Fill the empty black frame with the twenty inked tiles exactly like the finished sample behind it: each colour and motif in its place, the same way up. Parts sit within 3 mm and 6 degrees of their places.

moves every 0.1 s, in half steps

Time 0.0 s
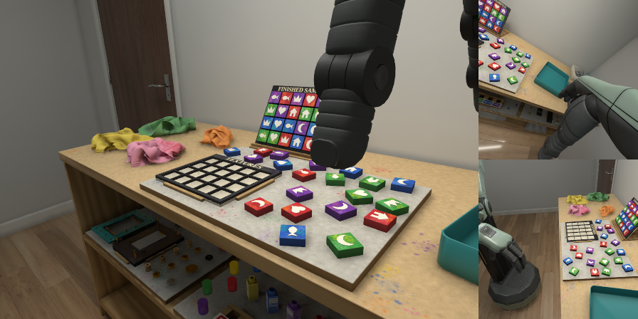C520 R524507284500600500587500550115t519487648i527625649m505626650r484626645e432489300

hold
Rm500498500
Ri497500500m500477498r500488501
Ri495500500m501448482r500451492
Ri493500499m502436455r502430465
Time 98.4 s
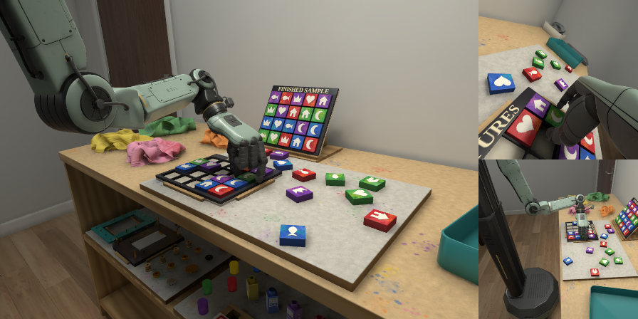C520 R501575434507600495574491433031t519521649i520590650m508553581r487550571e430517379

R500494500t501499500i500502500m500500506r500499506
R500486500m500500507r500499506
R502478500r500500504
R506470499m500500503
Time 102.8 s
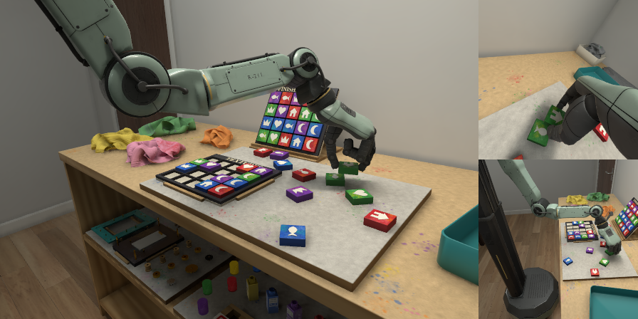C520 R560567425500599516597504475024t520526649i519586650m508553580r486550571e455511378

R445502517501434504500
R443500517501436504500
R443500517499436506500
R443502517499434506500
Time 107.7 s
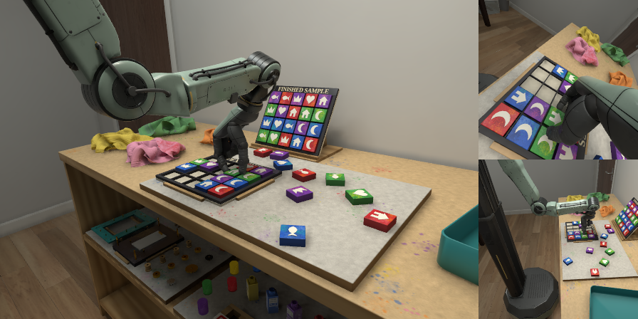C520 R492573443508597478429522567028t520524649i519589650m508553580r486550571e448513382

Rm500500505r500499504
Rm500500507r500499506
R500496500t500497500i500502500m500500506r501499506
R500490500m499500504
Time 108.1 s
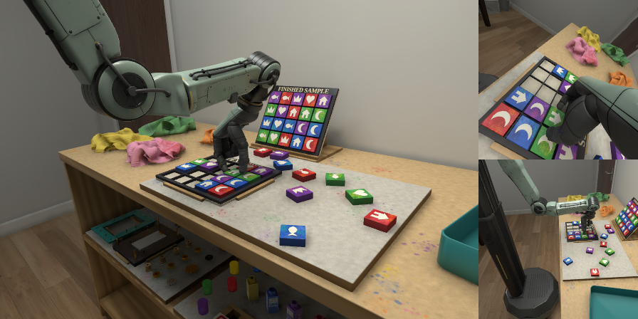C520 R492573443508597478429522567030t520522649i519590650m508553587r486548577e448513382

R504482499r500500502
R509474498502504500500i500501500r500500501
R527476495502512502500m500500501r500500501
R555486489503526507500
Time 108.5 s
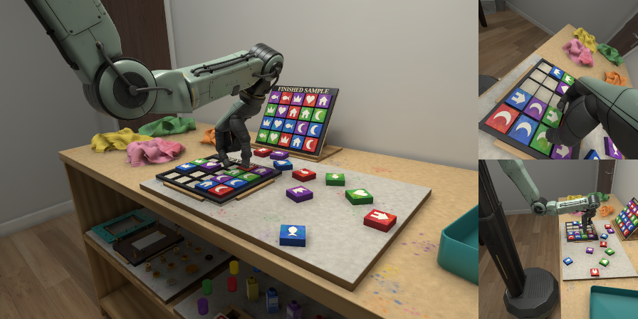C520 R494568442507597478432521570033t520520649i519592650m508552589r487548579e449512382

R587492483505540507500
R611498478507550507500
R624500475509556508500
R626500473511558508500
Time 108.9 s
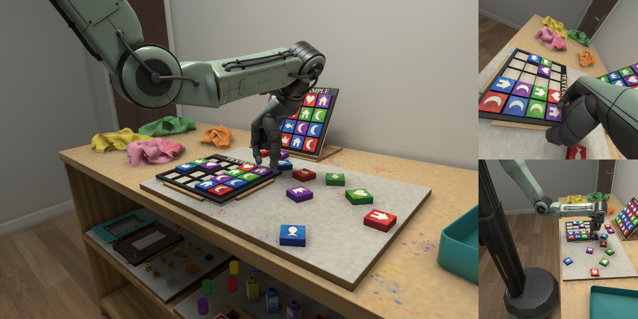C520 R517567438493598483460513591033t520520649i519592650m508552589r487548579e462507381

R626498473511558506500
R626500473510558502500
R620502474510556500500
R609506476510550500500
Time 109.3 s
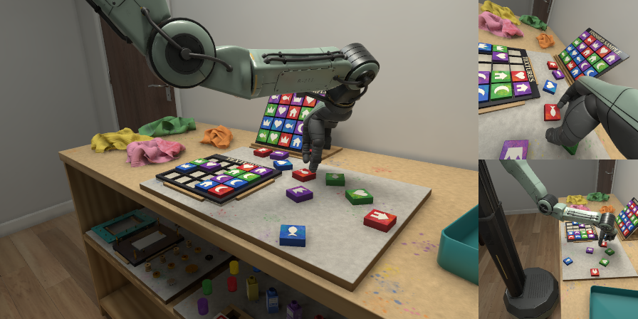C520 R543568433483598496502505600033t520520649i519592650m508552589r487548579e477499377

R584508481509540498500
R551506488507526497500
R526504495503512496500
R508502500
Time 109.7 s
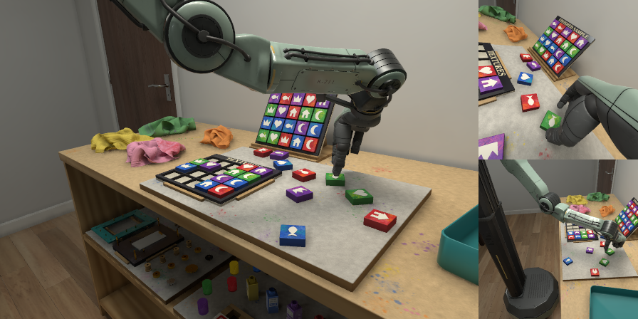C520 R557569430482598504523500597033t520520649i519592650m508552589r487548579e484494375

R500502502500502498500
hold
hold
hold
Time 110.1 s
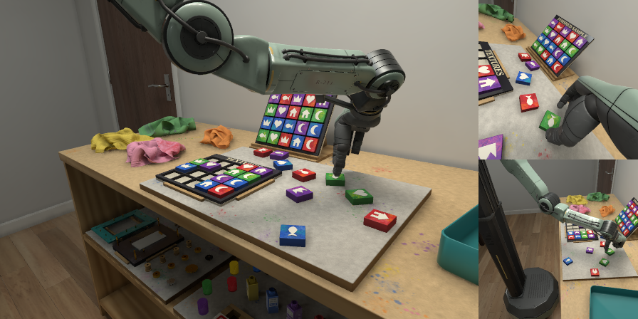C520 R557569431483598504524500597033t520520649i519592650m508552589r487548579e483495375

hold
R497500504
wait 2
R500500500
hold
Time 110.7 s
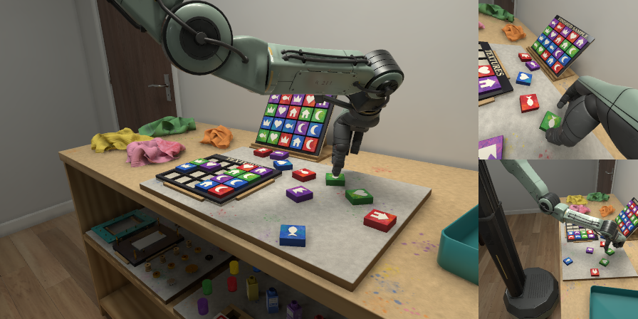C520 R556569431483598504524500597033t520520649i519592650m508552589r487548579e483495375

R500502500
R500514500
R500528498
R500532498
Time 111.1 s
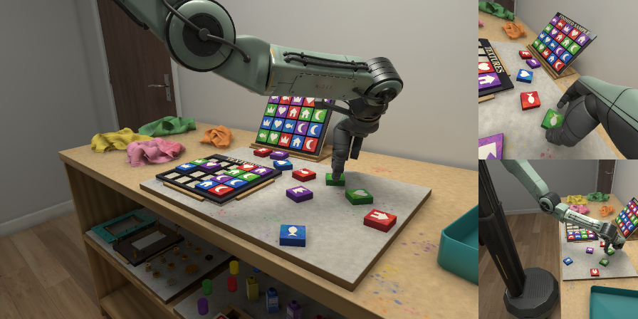C520 R556573431483598504523500597033t520520649i519592650m508552589r487548579e484494375

R502528500t500502500i500498500
R502516500t500505500i500495500
R500508500t500505500
Rt500505500i500495500
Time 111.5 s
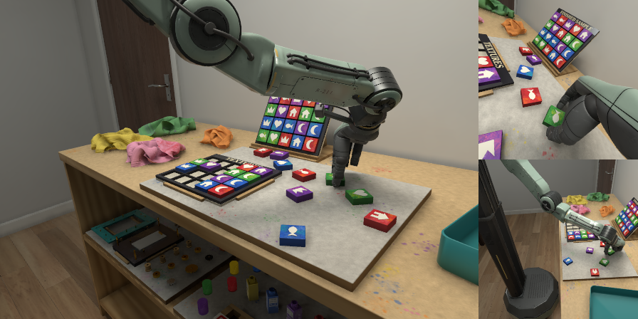C520 R557577431483598504524500597027t520524649i520588650m508552589r487548579e486492376

Rt500501500i500499500
Rt500504499i500495499m500500498r500500498
R500498500t500505499m500500496r500500496
R500488500i500495499
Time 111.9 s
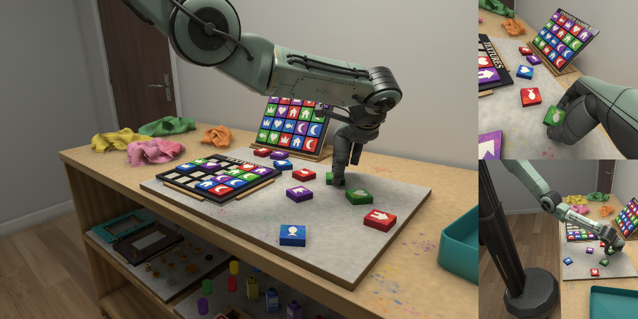C520 R557576431483598504524500597024t520526648i520587650m508552586r487548577e486492376

R498476500m500500496r500500496
R494464501500502500500m500500496r500500497
R487458503500506500500m500500496r500501497
R473470505498514502500m500500497
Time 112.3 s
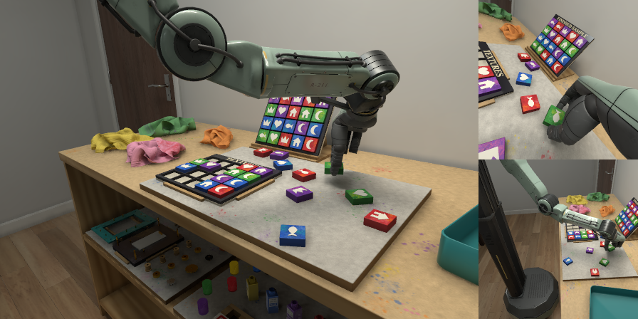C520 R555568431484599505527500596024t520526649i519586649m508552582r487549573e481497375

R458488508497522504500
R451496508497526504500r500501499
R443498511497532504500
R432500512497538504500
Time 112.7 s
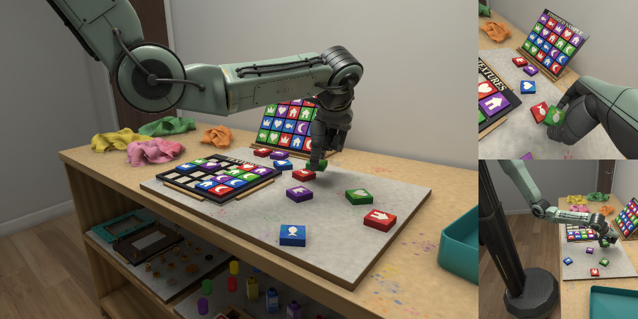C520 R543567433483598506548503588024t520526649i519586649m508552581r487550572e464508373

R426502513497540504500
R424500513497542504500
R419500514497544504500
R415502515499546506500
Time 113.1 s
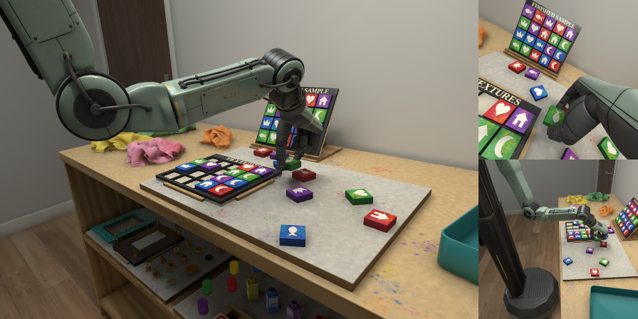C520 R526567436483598510574506567024t520526649i519586649m508552581r487550571e442517369

R415502515499546506500
R418502514499546504500
R419502514499544504500
R420500512499544506500
